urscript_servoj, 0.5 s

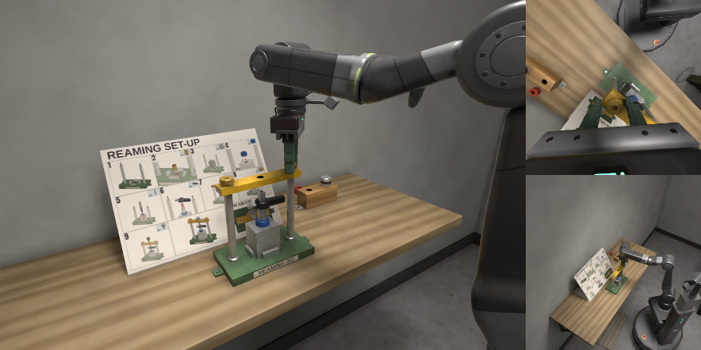R joints -62 21 60 0 99 151, 338 386 221, 0 0 -100, -100 -1 0, 42. Torso joints 257. Base. Camera -289 275 435, 90 26 -35, 26 -96 -4
servoj([-1.0847, 0.3658, 1.0460, -0.0005, 1.7281, 2.6434])
rq_move(157)
set_torso([0.257])
set_base([0.000, 0.000, 0.0000])

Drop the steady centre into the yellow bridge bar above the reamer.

servoj([-1.0479, 0.3474, 0.9804, -0.0645, 1.8696, 2.3526])
rq_move(122)
set_base([0.000, 0.000, 0.0001])
